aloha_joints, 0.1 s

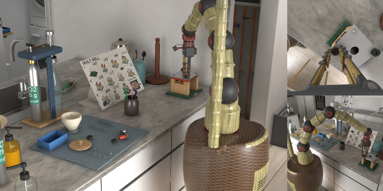R joints 44 22 25 76 0 57 90, 496 -451 144, 0 0 -100, 72 -69 0, 26. Torso joints 254. Base. Camera -794 1714 990, 56 -75 -36, -80 -60 0
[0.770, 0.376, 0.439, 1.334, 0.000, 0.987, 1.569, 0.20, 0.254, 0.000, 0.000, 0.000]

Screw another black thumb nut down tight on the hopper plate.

[0.768, 0.376, 0.439, 1.334, 0.000, 0.989, 2.095, 0.14, 0.254, 0.000, 0.000, 0.000]
